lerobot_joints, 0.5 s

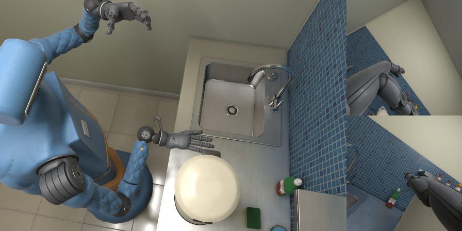R joints 11 18 -37 115 -51 -87 74, 495 -245 288, 55 -32 -77, 56 -54 63, 27, tips 57 103 74, 33 140 100, 6 153 101, -22 143 98. L joints 52 33 -16 128 78 -44 95, 392 71 753, -21 -96 17, -97 19 -15, 96, tips 17 13 122, 29 -106 124, 6 -107 125, -18 -107 121. Torso joints 650. Camera 259 -518 1367, 18 37 -91, 90 -45 0
{"right_j1.pos": 11.4, "right_j2.pos": 18.0, "right_j3.pos": -37.1, "right_j4.pos": 115.5, "right_j5.pos": -51.4, "right_j6.pos": -87.3, "right_j7.pos": 73.5, "right_grip.pos": 28, "right_thumb_x.pos": 57.4, "right_thumb_y.pos": 103.1, "right_thumb_z.pos": 73.6, "right_index_x.pos": 32.9, "right_index_y.pos": 139.9, "right_index_z.pos": 100.2, "right_middle_x.pos": 5.6, "right_middle_y.pos": 152.9, "right_middle_z.pos": 101.3, "right_ring_x.pos": -21.8, "right_ring_y.pos": 143.5, "right_ring_z.pos": 98.1, "left_j1.pos": 52.2, "left_j2.pos": 33.0, "left_j3.pos": -16.4, "left_j4.pos": 127.8, "left_j5.pos": 78.0, "left_j6.pos": -44.1, "left_j7.pos": 95.5, "left_grip.pos": 100, "left_thumb_x.pos": 16.8, "left_thumb_y.pos": 12.6, "left_thumb_z.pos": 122.0, "left_index_x.pos": 29.1, "left_index_y.pos": -105.9, "left_index_z.pos": 123.5, "left_middle_x.pos": 5.6, "left_middle_y.pos": -106.9, "left_middle_z.pos": 124.6, "left_ring_x.pos": -18.0, "left_ring_y.pos": -107.0, "left_ring_z.pos": 121.0, "t1.pos": 650.0}

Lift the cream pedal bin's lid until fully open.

{"right_j1.pos": 17.6, "right_j2.pos": 17.1, "right_j3.pos": -35.6, "right_j4.pos": 121.2, "right_j5.pos": -57.2, "right_j6.pos": -94.2, "right_j7.pos": 67.2, "right_grip.pos": 28, "right_thumb_x.pos": 58.2, "right_thumb_y.pos": 103.0, "right_thumb_z.pos": 73.6, "right_index_x.pos": 32.9, "right_index_y.pos": 142.9, "right_index_z.pos": 96.2, "right_middle_x.pos": 5.6, "right_middle_y.pos": 152.1, "right_middle_z.pos": 102.1, "right_ring_x.pos": -21.8, "right_ring_y.pos": 144.5, "right_ring_z.pos": 96.1, "left_j1.pos": 52.0, "left_j2.pos": 33.1, "left_j3.pos": -16.4, "left_j4.pos": 128.0, "left_j5.pos": 77.9, "left_j6.pos": -44.0, "left_j7.pos": 95.4, "left_grip.pos": 100, "left_thumb_x.pos": 16.8, "left_thumb_y.pos": 12.6, "left_thumb_z.pos": 122.0, "left_index_x.pos": 29.1, "left_index_y.pos": -105.9, "left_index_z.pos": 123.5, "left_middle_x.pos": 5.6, "left_middle_y.pos": -106.9, "left_middle_z.pos": 124.6, "left_ring_x.pos": -18.0, "left_ring_y.pos": -107.0, "left_ring_z.pos": 121.0, "t1.pos": 651.1}
